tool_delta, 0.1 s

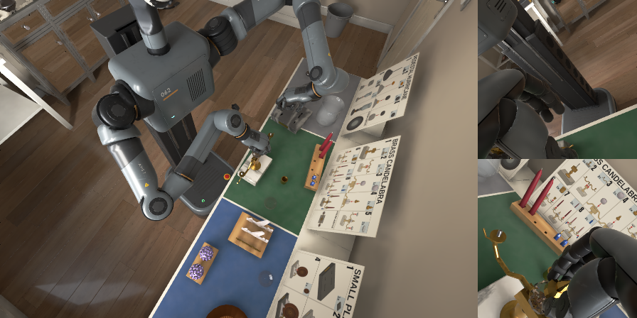R 74 800 452, 1 100 2, 98 -1 -18, 19, tips 16 28 124, 25 64 125, 6 64 124, -13 40 59. L 207 726 602, 0 100 2, 96 1 -28, 45, tips 17 -16 124, 26 -77 125, 6 -78 125, -13 -40 67. Base. Camera 996, 0 89 45, 100 0 0

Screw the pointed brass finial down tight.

R500500499499499540485t502512497i499492497m500495498r500501498 L500500500500500500501t500500500i500500500m500500500r500500500 B500500500
